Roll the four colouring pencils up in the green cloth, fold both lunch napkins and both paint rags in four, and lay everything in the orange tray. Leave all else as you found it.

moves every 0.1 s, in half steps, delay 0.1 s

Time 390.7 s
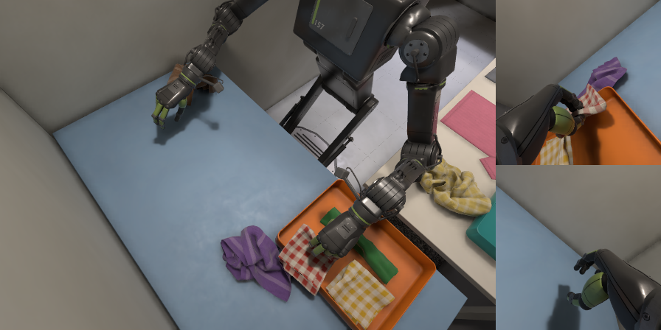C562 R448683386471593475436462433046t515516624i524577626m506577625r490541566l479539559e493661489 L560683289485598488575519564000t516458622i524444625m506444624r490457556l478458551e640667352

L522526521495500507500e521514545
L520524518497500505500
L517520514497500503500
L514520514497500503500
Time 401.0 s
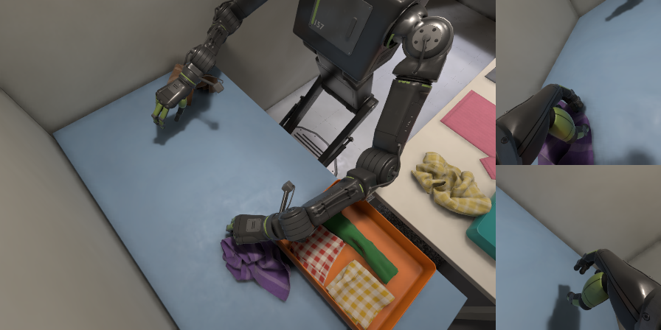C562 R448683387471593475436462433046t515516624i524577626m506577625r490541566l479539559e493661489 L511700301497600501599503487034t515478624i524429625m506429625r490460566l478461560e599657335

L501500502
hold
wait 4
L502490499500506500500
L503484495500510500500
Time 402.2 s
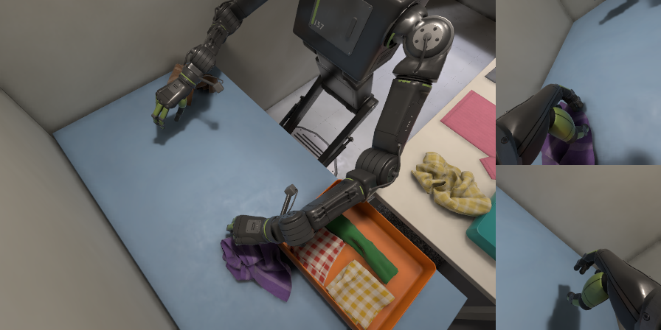C562 R448683387471593475436462433046t515516624i524577626m506577625r490541566l479539559e493661489 L512698300498600501598502478034t515478624i524429625m506429625r490460566l478461560e598655333

L508504491499510498500
L505506496500506500500
L503508500500504500500
L501508502
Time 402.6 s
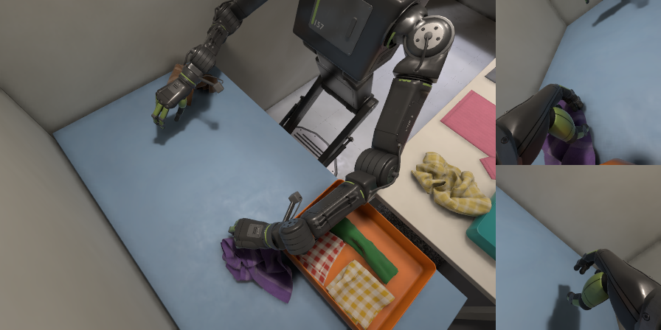C562 R448683387471593475436462433046t515516624i524577626m506577625r490541566l479539559e493661489 L513699298498600501596502470034t515478624i524429625m506429625r490460566l478461560e596653332

L501510502
L503510500
L501510502
L501508502
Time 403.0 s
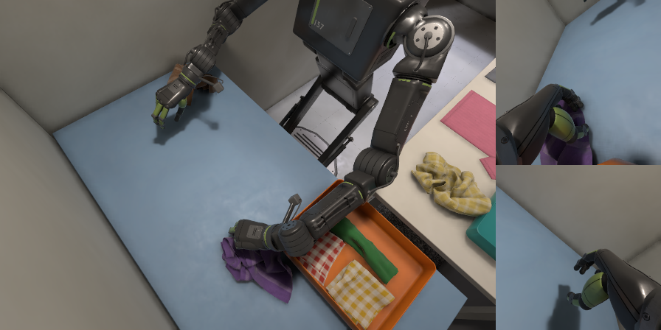C562 R448683387471593475436462433046t515516624i524577626m506577625r490541566l479539559e493661489 L513702297498600501595502470034t515478624i524429625m506429625r490460566l478461560e595653333

L501506502
Lm500499501
Lm501498501
Lt500500501
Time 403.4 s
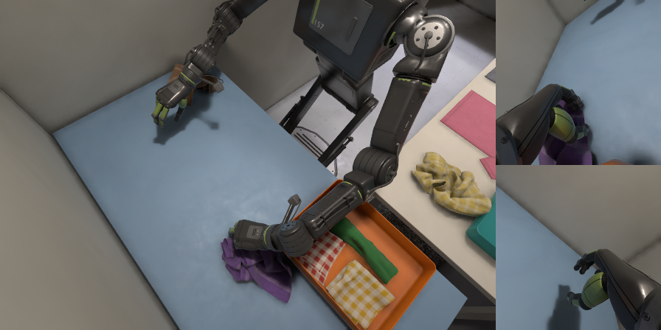C562 R448683387471593475436462433046t515516624i524577626m506577625r490541566l479539559e493661489 L513702297498600500595502470033t515478624i524429625m506430624r490460566l478461560e595653333

Lt500501501m500498501
L504506502501500502500t500493499i500503500m500502500r500500499l501500499
L504506502503500503500t501485497i499508499m499506499r500500497l501500497
L504506502503500503500t501479495i499510498m499509498
Li499509498m500509498r500500497l501500497
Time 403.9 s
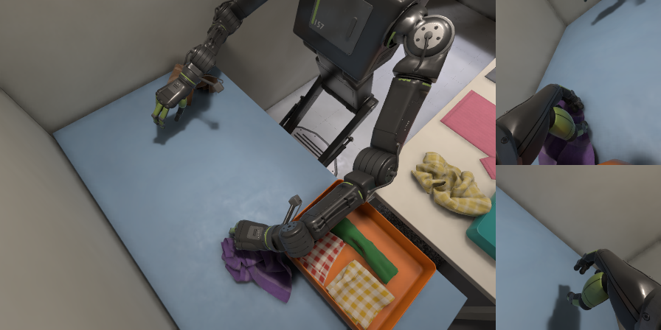C562 R448683387471593475436462433046t515516624i524577626m506577625r490541566l479539559e493661489 L513703297496600501595504470019t516468623i523434625m506434624r490460564l479461558e595653333

L504502502501500502500t501490497i500506499m500507499r500500497
Lt500494498i500505499m500505499r500500497l500500498
L504500502500500503500i500504499m500504499r500500497l500500498
Lt500494498i499504499m500504499r500500497l500500498
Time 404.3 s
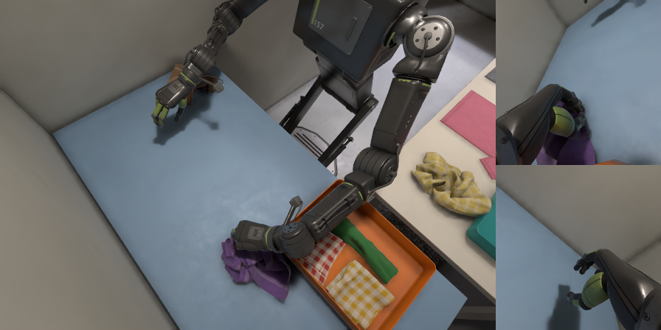C562 R448683387471593475436462433046t515516624i524577626m506577625r490541566l479539559e493661489 L513703297495600502595505470001t517457620i523441623m506441622r490460561l479461555e596654333

L503500500501500502500i499505499m500505499r500499497l500499498
L503500500501500502500t500493498l500499498
L501500502501500502500i500506499m500505499r500499498
L503500500501500502500t500492498m500506499r500499499l500499499
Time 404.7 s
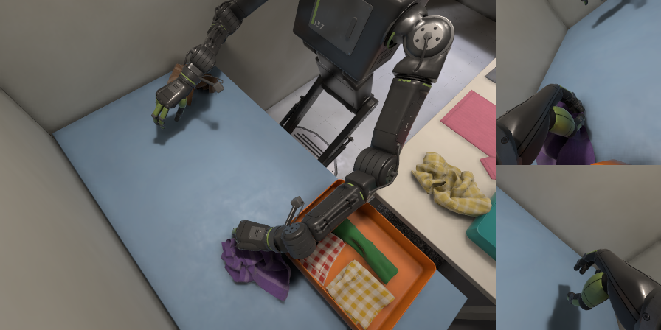C562 R448683387471593475436462433046t515516624i524577626m506577625r490541566l479539559e493661489 L513703298493600502595507470000t517457621i523442624m506442623r490459558l478460552e596654333

Lt500491497i499507498l500499499
Lt500490497i499507498m499506498r499499499
L501502502m499507497r499499499
Li499508497r500499499
Lt500489496r500498499
hold
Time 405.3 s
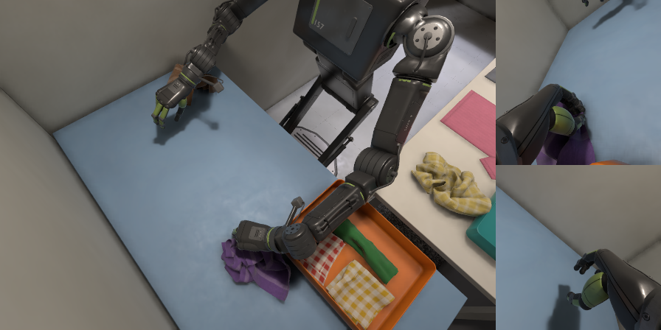C562 R448683387471593475436462433046t515516624i524577626m506577625r490541566l479539559e493661489 L513703297493600503595508470000t517458622i523442625m506443624r490458556l478459551e596654333

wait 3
L501496502500498500500
L500490503
L497482503500498500500i499509497
L495474504500496500500m500507497
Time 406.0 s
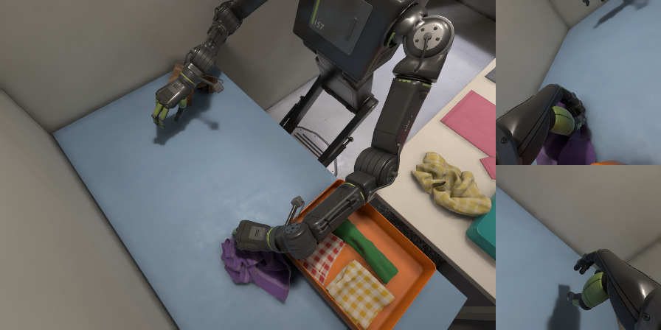C562 R448683386471593475436462433046t515516624i524577626m506577625r490541566l479539559e493661489 L513702298493600503595508471000t517457622i523442625m506444624r490457556l478458551e597654333

L494472505
L494472505500498500500t500488495
L494472505499496498500
L494474505
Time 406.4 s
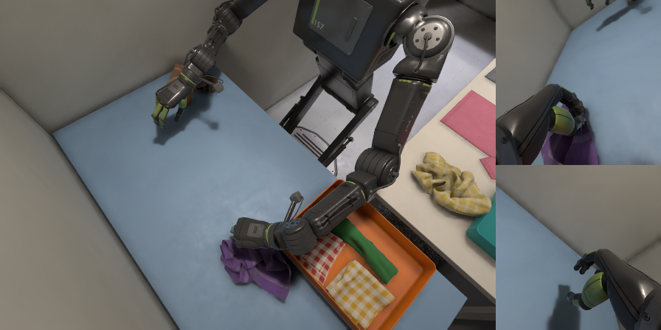C562 R448683387471593475436462433046t515516624i524577626m506577625r490541566l479539559e493661489 L512697298493600503596508473000t517458622i524443624m506445623r490457556l478458551e597654333

L494474508500498500500
L494472508500496500500
L490466510500490503500
L487458516501484504500
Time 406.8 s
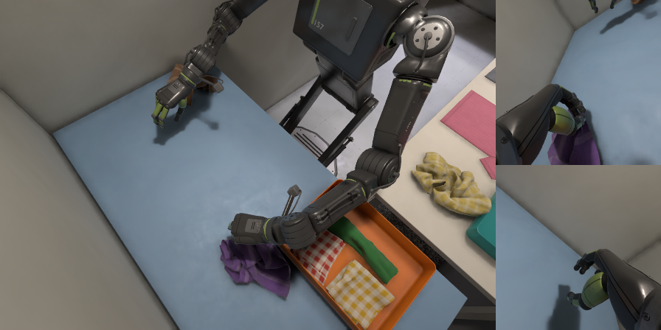C562 R448683387471593475436462433046t515516624i524577626m506577625r490541566l479539559e493661489 L510692299494600502597507475000t517458622i524443624m506445623r490457556l478458551e597653332

L484452518501484504500
L482450520501486504500
L482452520501486504500
L482452520501486504500
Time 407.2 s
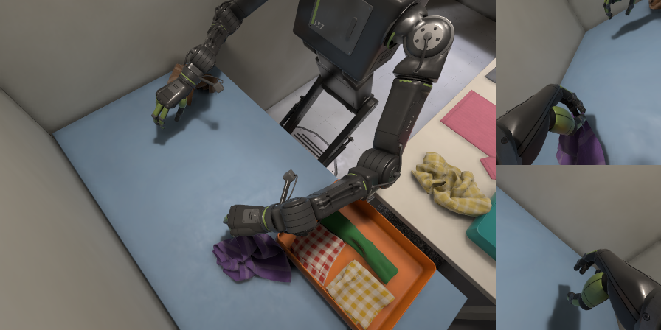C562 R448683387471593475436462433046t515516624i524577626m506577625r490541566l479539559e493661489 L506682303490599502599510487000t517458622i524443624m506445623r490457556l478458551e598654333

L483452517500486503500
L483454517500486503500
L487462516500490503500t500487495
L492472512500494503500
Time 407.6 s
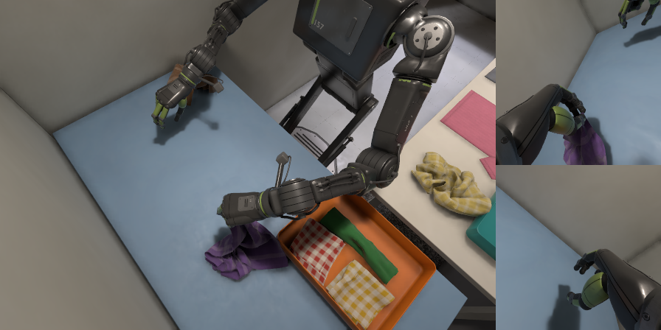C562 R448683387471593475436462433046t515516624i524577626m506577625r490541566l479539559e493661489 L502672307487599501599513498000t517458622i524443624m506445623r490457556l478458551e596654333

L497484505500496503500
Lm500507498
hold
Li498508497
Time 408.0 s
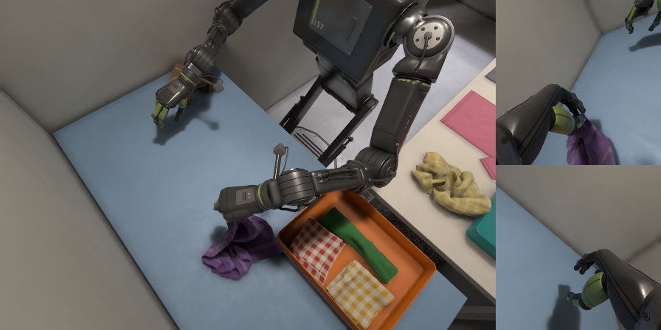C562 R448683387471593475436462433046t515516624i524577626m506577625r490541566l479539559e493661489 L501668308486599500599514501000t517458622i524443624m506445624r490457556l478458551e595653333

Lm499507497
Lt500486494i498508497
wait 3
R503494497499498496500t500504500i500498500m500499500 L501486504500498500500
R505492491496498493500t501509499i499495499m500496499r500500499l500500499 L498472507500494503500
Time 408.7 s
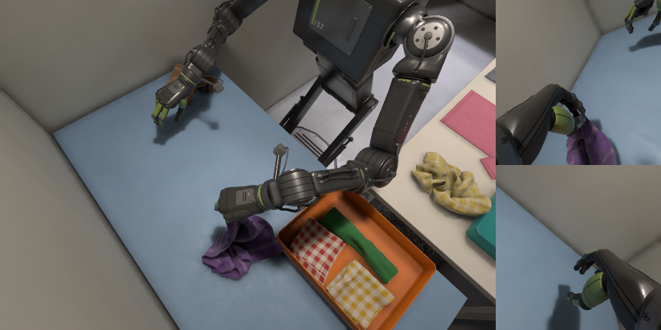C562 R448683386472593475435463433046t515516624i524577626m506577625r490541566l479539559e493661489 L501668308486599500599514501000t517458623i523444624m506446624r490457556l478458551e595653333

R507488486494498489500t500504500i500498500m500498500r500499500l501500500 L493454511498490504500
R509486482494496487500t501509498i500495499m500495499r500500499l500500499 L493444514499488506500
R509486482493494485500t500497500i500501500m500500501r500500501l500500501 L491438515499488506500
R510486481493494485500i500501500 L491438515499488506500
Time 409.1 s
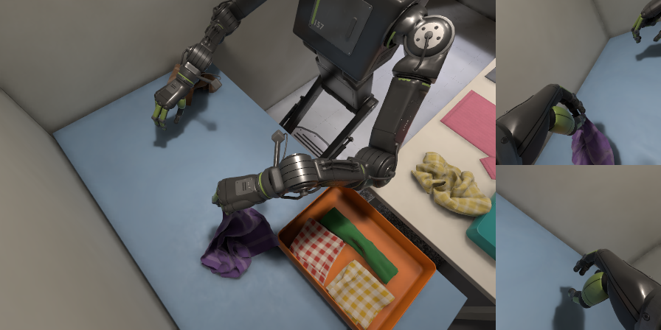C562 R450681383481594471434466433033t516525623i524572625m506573625r490540565l479539559e491660487 L499658310483598498598518509000t517458623i523444624m506446624r490457556l478458551e594652333

R509484480493494485500 L491438515499488506500
R509482480492494484500 L493440514499488506500
R510482481492496484500 L493440514499488506500
R513484481493496485500 L491438515498486507500
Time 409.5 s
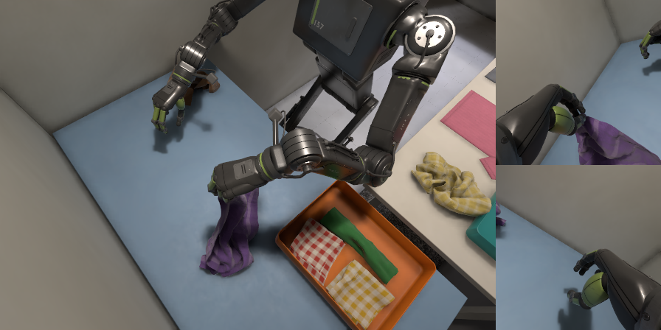C562 R452678378494593465433470432040t515520624i524574625m506574626r490540566l479539560e489658484 L497645313478598496596522518000t517458622i523444624m506446624r490457556l478458551e590649332

R515484480492494484500 L493440516498486507500
R513482481490494482500 L493440516498488507500e470484504
R514482483490494482500 L496438517498490507500
R516482485488494482500 L498440520498490507500
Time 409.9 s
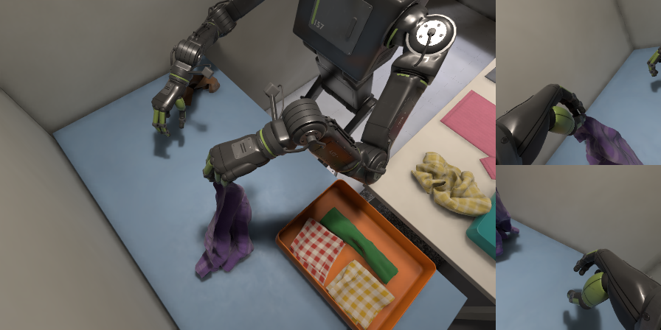C562 R455675373507591459432474431040t515520624i524574625m506574626r490540566l479539560e488657482 L494632316474596493593527527000t517458622i523444624m506446624r490457556l478458551e584646332

R519482485485494479500 L499440521496490508500
R519480485485494479500 L499440521495490509500
R520480484485494479500 L501440520495492509500
R520482484485494479500 L499440521498492510500
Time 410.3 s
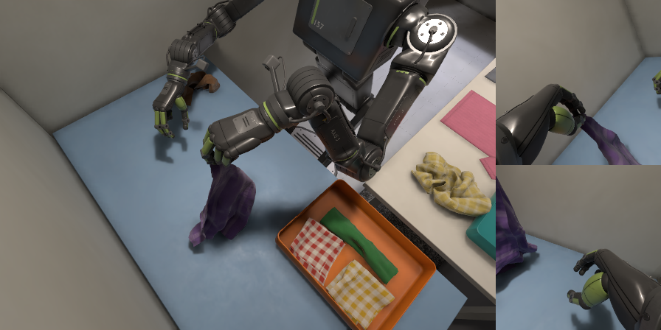C562 R460671369524584450431478431040t515520624i524574625m506574626r490540566l479539560e487657480 L494619320468594488588534533000t517458622i523444624m506446624r490457556l478458551e579641332

R520482484485494479500 L499442521498490510500
R521480485486496480500 L501444520496490508500
R518484488489496483500 L500452516498492507500
R514490491491496486500 L502466512498494504500
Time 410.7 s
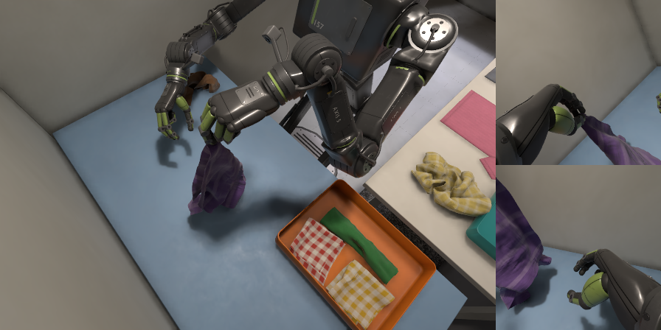C562 R464667365538573443431481430040t515520624i524574625m506574626r490540566l479539560e488658479 L493607325463591483583540538000t517458622i523444624m506446624r490457556l478458551e573636332

R507492496 L502482506
R504496499 L503492503498500501500
hold
hold
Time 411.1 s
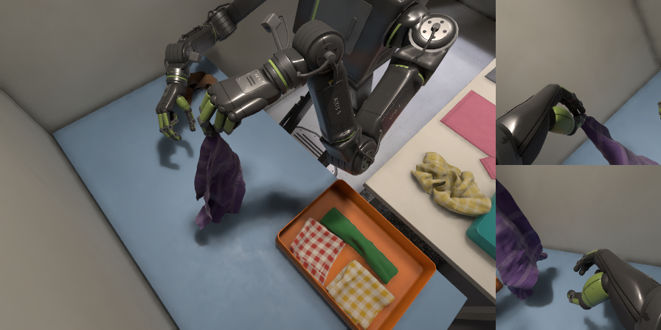C562 R465666364542569442431483430040t515520624i524574625m506574626r490540566l479539560e488658478 L493604326462591482582542539000t517458622i523444624m506446624r490457556l478458551e571633332

hold
hold
hold
hold
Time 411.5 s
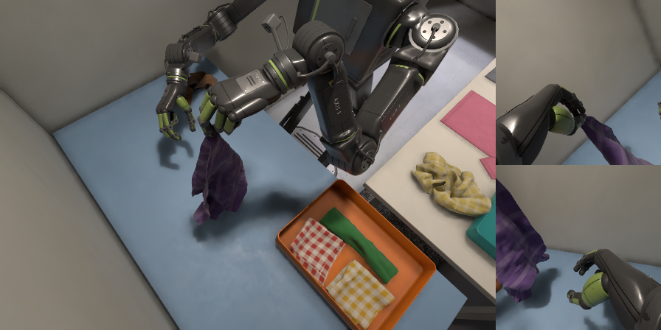C562 R466666364542570442431483430040t515520624i524574625m506574626r490540566l479539560e488658478 L493604326462591482582542539000t517458622i523444624m506446624r490457556l478458551e571633332

hold
hold
hold
hold
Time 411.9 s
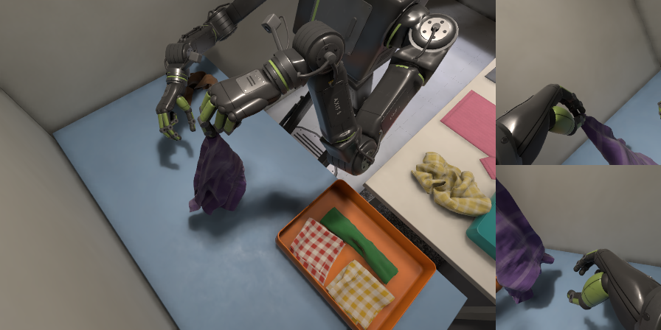C562 R465666364542570442431483430040t515520624i524574625m506574626r490540566l479539560e488658478 L493604326462591482582542539000t517458622i523444624m506446624r490457556l478458551e571633332

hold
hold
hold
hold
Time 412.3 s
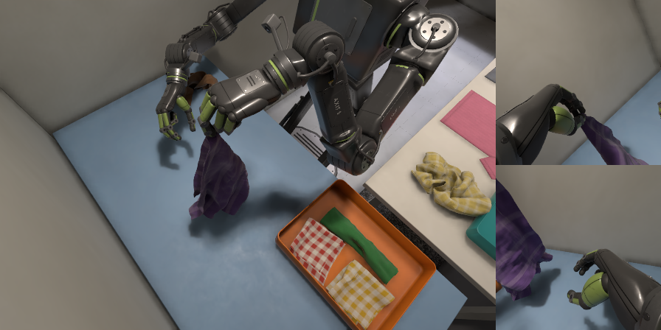C562 R465666364542570442431483430040t515520624i524574625m506574626r490540566l479539560e488658478 L493604326462591482582542539000t517458622i523444624m506446624r490457556l478458551e571633332

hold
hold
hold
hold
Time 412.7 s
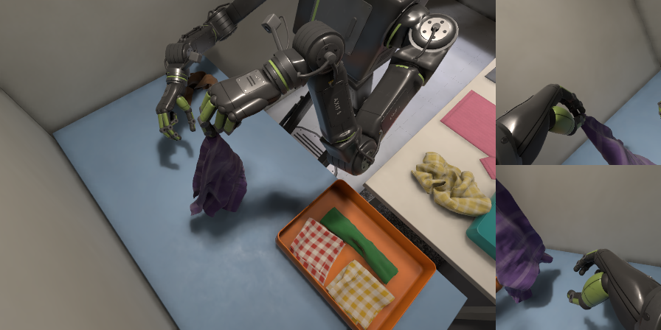C562 R465666364542570442431483430040t515520624i524574625m506574626r490540566l479539560e488658478 L493604326462591482582542539000t517458622i523444624m506446624r490457556l478458551e571633332

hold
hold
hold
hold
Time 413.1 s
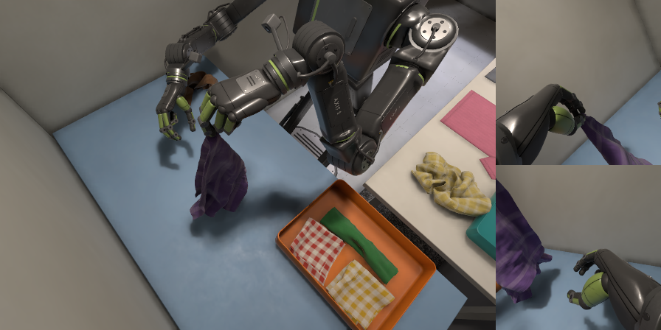C562 R465666364542570442431483430040t515520624i524574625m506574626r490540566l479539560e488658478 L493604326462591482582542539000t517458622i523444624m506446624r490457556l478458551e571633332

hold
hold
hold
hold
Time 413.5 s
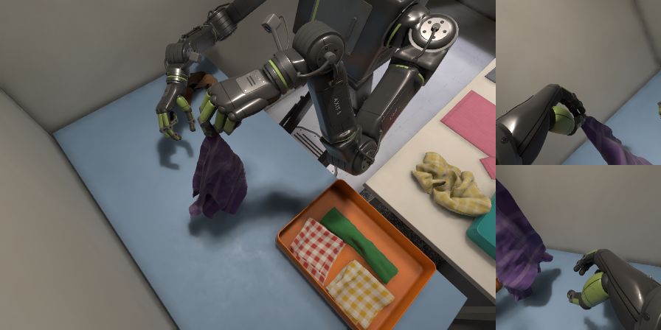C562 R465666364542570442431483430040t515520624i524574625m506574626r490540566l479539560e488658478 L493604326462591482582542539000t517458622i523444624m506446624r490457556l478458551e571633332

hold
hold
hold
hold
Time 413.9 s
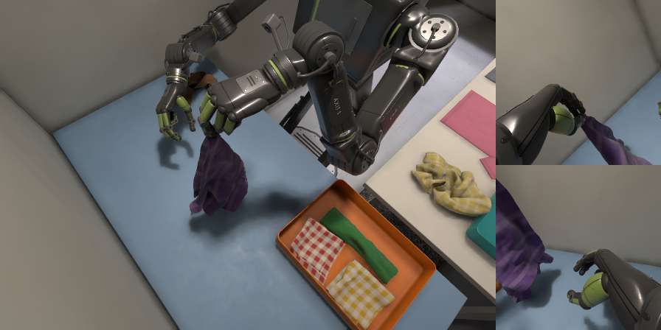C562 R465666364542570442431483430040t515520624i524574625m506574626r490540566l479539560e488658478 L493604326462591482582542539000t517458622i523444624m506446624r490457556l478458551e571633332

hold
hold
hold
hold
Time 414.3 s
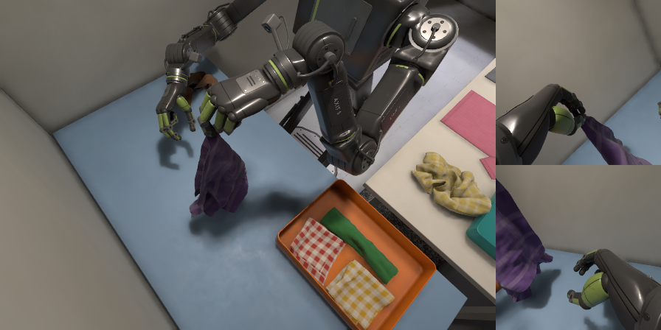C562 R465666364542570442431483430040t515520624i524574625m506574626r490540566l479539560e488658478 L493604326462591482582542539000t517458622i523444624m506446624r490457556l478458551e571633332

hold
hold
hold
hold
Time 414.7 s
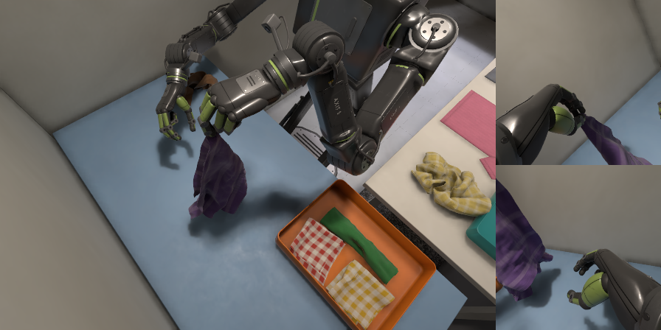C562 R465666364542570442431483430040t515520624i524574625m506574626r490540566l479539560e488658478 L493604326462591482582542539000t517458622i523444624m506446624r490457556l478458551e571633332

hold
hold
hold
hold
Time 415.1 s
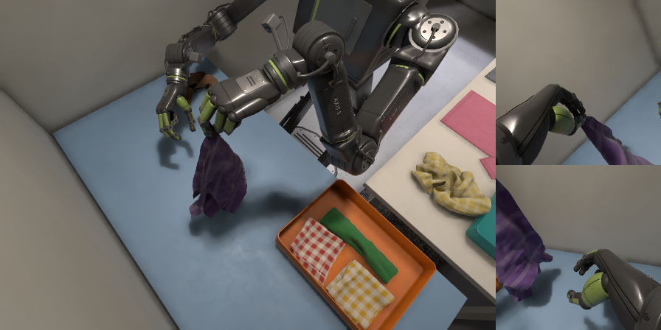C562 R465666364542570442431483430040t515520624i524574625m506574626r490540566l479539560e488658478 L493604326462591482582542539000t517458622i523444624m506446624r490457556l478458551e571633332

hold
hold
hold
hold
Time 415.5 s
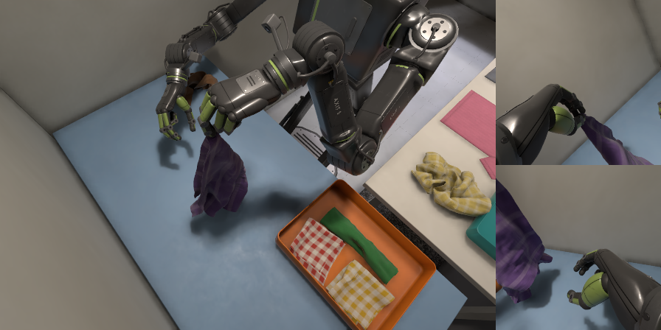C562 R465666364542570442431483430040t515520624i524574625m506574626r490540566l479539560e488658478 L493604326462591482582542539000t517458622i523444624m506446624r490457556l478458551e571633332

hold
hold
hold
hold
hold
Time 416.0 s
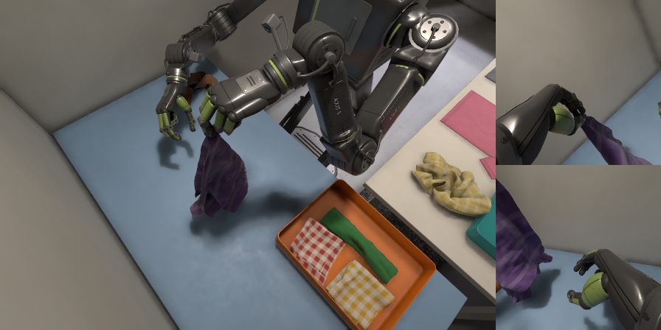C562 R465666364542570442431483430040t515520624i524574625m506574626r490540566l479539560e488658478 L493604326462591482582542539000t517458622i523444624m506446624r490457556l478458551e571633332

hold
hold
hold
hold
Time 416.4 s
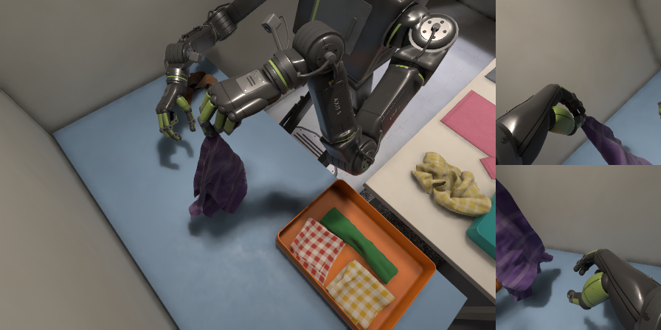C562 R465666364542570442431483430040t515520624i524574625m506574626r490540566l479539560e488658478 L493604326462591482582542539000t517458622i523444624m506446624r490457556l478458551e571633332

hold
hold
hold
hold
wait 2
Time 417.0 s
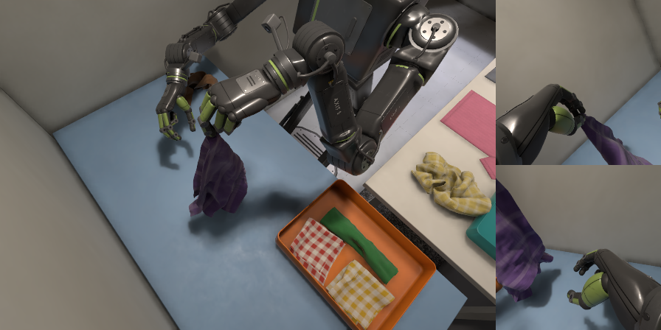C562 R465666364542570442431483430040t515520624i524574625m506574626r490540566l479539560e488658478 L493604326462591482582542539000t517458622i523444624m506446624r490457556l478458551e571633332

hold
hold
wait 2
L504498499500506500500
L506498498500512500500
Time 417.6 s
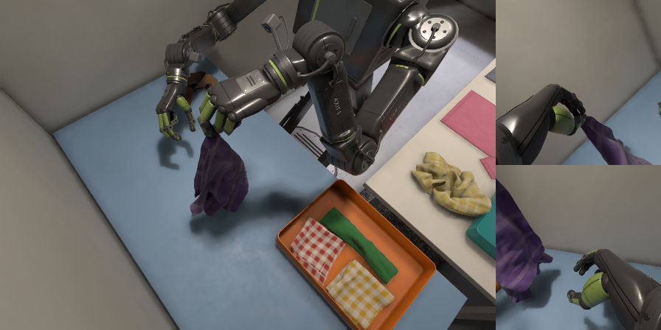C562 R465666364542570442431483430040t515520624i524574625m506574626r490540566l479539560e488658478 L493604326462591482582542539000t517458622i523444624m506446624r490457556l478458551e571633332

L509498498500518500500
L512498498500522500500
L510498497500524500500
L510498497500526497500
